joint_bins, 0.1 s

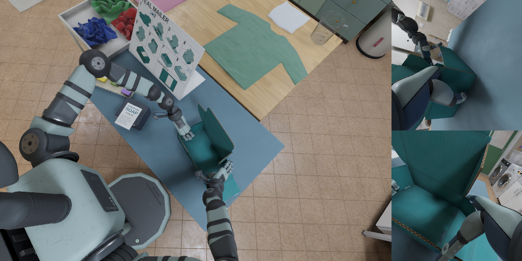R joints 129 32 18 121 4 20 -4, 493 -145 917, -2 48 -88, 99 -13 -10, 81, tips 5 -26 94, 15 119 83, 3 129 85, -15 121 82. L joints 107 29 36 95 -5 -21 -117, 507 64 879, 26 -18 -95, 17 98 -14, 22, tips 13 -26 104, 18 -62 105, 3 -59 106, -11 -59 102. Torso joints 746. Base. Camera 310 -179 1814, 25 23 -94, 79 -61 6

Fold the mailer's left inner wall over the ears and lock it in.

128 128 128 128 128 128 128 255 128 128 128 128 128 128 128 128 128 128 128 128 129 129 127 128 128 127 128 48 128 119 126 128 135 127 128 127 127 128 128 128 128 128 128 128
